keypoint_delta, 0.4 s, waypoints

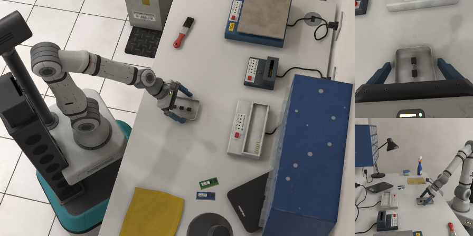R -70 1830 1009, 65 74 -15, -24 2 -97, 110. Camera 1849, -5 88 47, 100 6 0

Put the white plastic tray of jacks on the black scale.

R500503500492500470507499530
